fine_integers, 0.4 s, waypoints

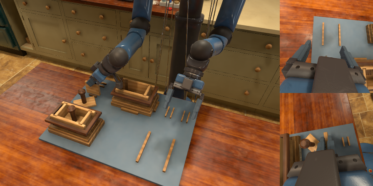R 557 -358 94, -7 -66 -74, -99 10 0, 11. L 676 49 149, 66 -16 -74, -23 -97 0, 94. Base. Camera 1209 50 719, -70 -19 -69, -27 96 0
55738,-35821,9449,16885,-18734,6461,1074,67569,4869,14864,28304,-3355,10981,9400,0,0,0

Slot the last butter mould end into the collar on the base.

55829,-35180,12618,18884,-17224,7197,0,67550,4876,14880,28302,-3354,10985,9400,-5,-13,-2
